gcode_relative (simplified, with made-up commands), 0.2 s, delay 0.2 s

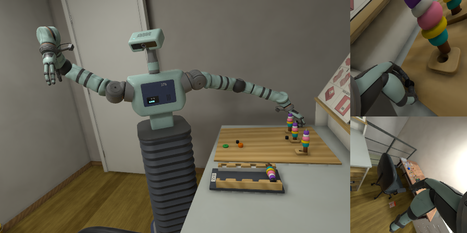R 337 -420 514, 0 0 -100, 100 0 0, 81, tips 13 -10 103, 18 89 104, 3 90 105. L 147 822 12, 0 0 -100, -82 -58 0, 8, tips 14 -25 90, 15 -54 91, 5 -36 62. Base. Camera 1279 -111 565, -95 15 -29, 19 97 -13

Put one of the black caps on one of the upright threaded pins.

T1 G91 G1 X0.3 Y0.3 Z0.0
T2 G91 G1 X0.0 Y0.7 Z8.8 A0.0 B0.0 C0.0 S0.0
T2 M100 (index) 0.2 1.2 -0.1
T2 M100 (middle) 0.0 0.0 -1.7
